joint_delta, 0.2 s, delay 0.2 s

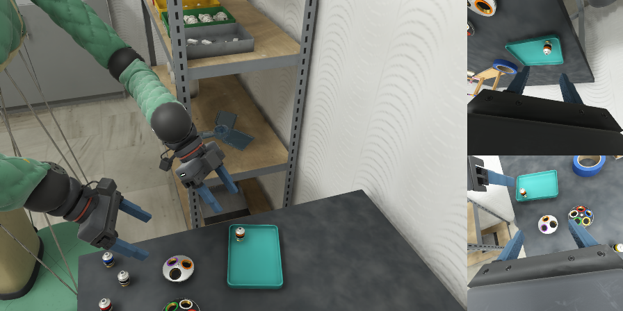R joints -10 99 -46 132 -18 -41 -68, 471 -541 133, 71 -5 -70, -6 -100 1, 88. L joints 40 -10 -72 82 12 -71 39, 651 -454 121, 48 -40 -78, 65 76 0, 60. Torso joints 856. Camera 567 -1054 717, 14 78 -62, 98 -18 0

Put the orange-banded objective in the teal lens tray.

L500502501509501491500500
